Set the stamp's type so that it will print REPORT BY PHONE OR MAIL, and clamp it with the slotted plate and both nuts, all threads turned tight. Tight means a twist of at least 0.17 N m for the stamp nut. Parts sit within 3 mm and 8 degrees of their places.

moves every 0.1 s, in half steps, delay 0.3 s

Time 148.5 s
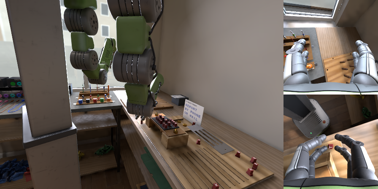C516 R502593442466594498493500600021t518481647i518518646m482518647r482482647e502544370 L448520557510562578596474508126t518574647i518426647m482426647r482574647e435534453

R500512497t500505500i500496500m500494500r500505500
R501520499t500505500i500496500r500505500
R501514499t500505500i500496500m500494500r500506500
R500504497501500501500t500505500i500496500m500494500r500506500
R500500497t500505500i500496500m500499499r500501499
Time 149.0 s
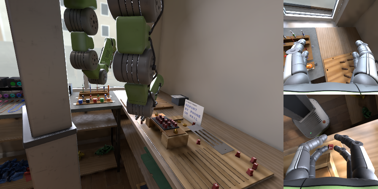C516 R502596442466594497493500600015t518485647i518516646m482515647r482485647e502545369 L448520557510562578596474508126t518574647i518426647m482426647r482574647e435534453

Rt500505500i500496500r500500499
Rt500505500i500496500
Rt500504500i500496500m500499500
Ri500495500m500499500
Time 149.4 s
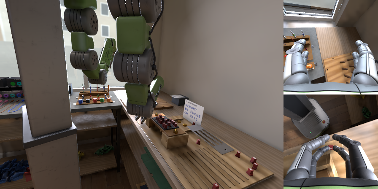C516 R502597442466594498493500600005t518491647i518512646m482513647r482487647e503545369 L448520557510562578596474508126t518574647i518426647m482426647r482574647e435534453

R499494499i500495500m500499500
R500480497t500503498i500496498m500495498r500505498
R500464497t500504498i500496497m500494498r500506498
R500436497t500505498i500495497m500494498r500506498
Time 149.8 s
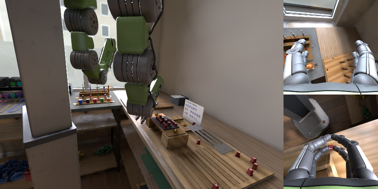C516 R502597442466594498493500600000t518495647i518508647m482513647r482486647e503545369 L448520557510562578596474508126t518574647i518426647m482426647r482574647e435534453

R500412497
R504412496500494500500
R510426493500486500500
R522446485497468500500
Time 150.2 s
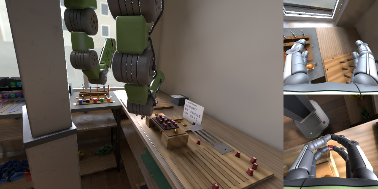C516 R502587442466594498493499600000t518495646i518508646m482512647r482487646e503544370 L448520557510562578596474508126t518574647i518426647m482426647r482574647e435534453

R543466472499440499500
R559482465500418500500
R567492462500406500500t500503498i500496498
R570496462500402500500
